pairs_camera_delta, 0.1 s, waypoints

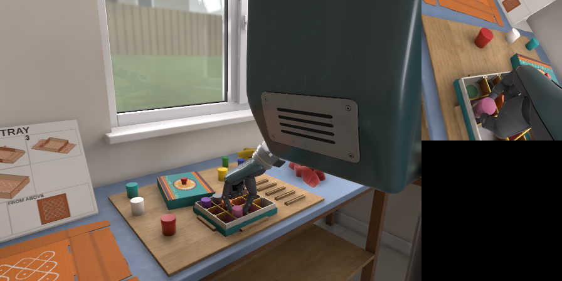R 74 179 731, -1 97 25, -99 -5 15, 12, tips 15 29 124, 15 68 125, 7 44 63, -10 42 56, -22 42 51. Base. Camera 422, -1 -97 -26

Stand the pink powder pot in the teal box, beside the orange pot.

position x=+0 y=+0 z=+0 grip=+1 thumb thumb_x=+0 thumb_y=-1 thumb_z=+0 index index_x=+0 index_y=+1 index_z=+0 middle middle_x=+0 middle_y=+0 middle_z=+0 ring ring_x=+0 ring_y=-1 ring_z=+0 little little_x=+1 little_y=-1 little_z=+1 | base forward=+0 left=+0 turn_left=+0.0
